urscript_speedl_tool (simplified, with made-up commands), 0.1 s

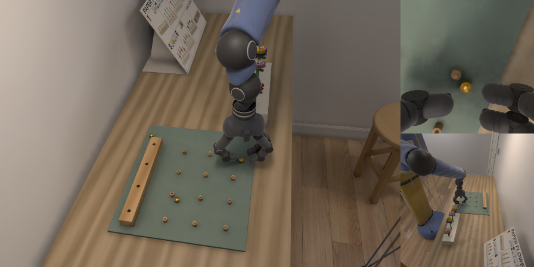R 78 782 665, 1 100 0, 100 -1 8, 27, tips 0 -25 158, 15 24 160, -15 24 160. Base. Camera 817, -4 71 70, 100 6 0

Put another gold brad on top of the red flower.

speedl(in_tool([0.001, -0.002, 0.033, 0.00, 0.00, 0.00]), a=5)
rq_move(213)
set_thumb([0.000, 0.031, 0.000])
set_index([0.000, -0.021, 0.000])
set_middle([0.000, -0.021, 0.000])
set_base([0.000, 0.000, 0.00])
